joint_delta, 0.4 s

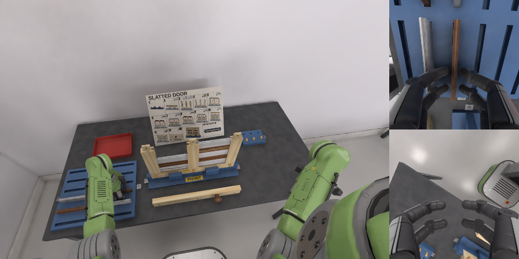R joints 46 -32 64 76 124 134 -42, 300 -462 919, -5 -11 -99, -58 82 -6, 25, tips 18 -20 131, 18 20 131, -18 20 130, -18 -20 131. L joints 13 -10 45 48 149 99 -43, 468 292 768, 0 1 -100, 100 2 0, 20, tips 18 18 147, 18 -18 147, -18 -18 147, -18 18 147. Torso joints 789. Base. Head -9 52. Camera 108 -11 1629, 61 -9 -78, -15 -99 0

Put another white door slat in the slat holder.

R500500500500500500500499t500500499i500500500m500499500r500500500 L482448623543419663437501t500500500i500499500m500500500r500500499 B500500500
